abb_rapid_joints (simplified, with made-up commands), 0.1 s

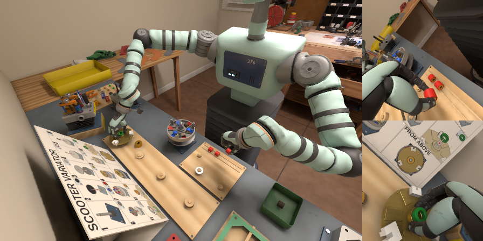R joints 94 68 -110 94 -138 42 -112, 600 -303 36, 2 0 -100, 100 -8 2, 23, tips 12 20 104, 20 55 105, 5 56 105. L joints 39 48 -24 121 121 -105 -5, 381 137 89, 0 0 -100, 13 99 0, 5, tips 13 -26 104, 15 -50 105, 6 -37 54. Torso joints 230. Base. Camera 770 292 580, -52 -54 -66, -70 71 -4
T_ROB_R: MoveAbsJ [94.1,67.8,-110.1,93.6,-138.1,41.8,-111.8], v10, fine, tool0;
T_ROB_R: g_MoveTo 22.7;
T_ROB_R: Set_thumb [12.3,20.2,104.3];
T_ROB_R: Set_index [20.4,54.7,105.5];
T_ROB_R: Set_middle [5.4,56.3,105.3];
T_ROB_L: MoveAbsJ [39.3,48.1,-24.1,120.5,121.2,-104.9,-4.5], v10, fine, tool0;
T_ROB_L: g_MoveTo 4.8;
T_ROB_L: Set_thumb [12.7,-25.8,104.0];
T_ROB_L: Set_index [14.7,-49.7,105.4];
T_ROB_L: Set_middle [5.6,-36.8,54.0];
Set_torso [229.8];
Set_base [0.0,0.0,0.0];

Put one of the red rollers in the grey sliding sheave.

T_ROB_R: MoveAbsJ [94.1,68.0,-110.1,93.8,-138.2,41.9,-111.7], v20, fine, tool0;
T_ROB_R: g_MoveTo 7.3;
T_ROB_R: Set_thumb [13.4,34.0,100.9];
T_ROB_R: Set_index [19.0,46.8,103.3];
T_ROB_R: Set_middle [5.2,49.6,102.9];
T_ROB_L: MoveAbsJ [49.7,42.3,-30.3,115.3,125.0,-108.1,-4.0], v500, fine, tool0;
T_ROB_L: g_MoveTo 0.0;
T_ROB_L: Set_thumb [14.6,-42.1,98.4];
T_ROB_L: Set_index [16.1,-34.2,99.3];
T_ROB_L: Set_middle [5.6,-37.3,53.4];
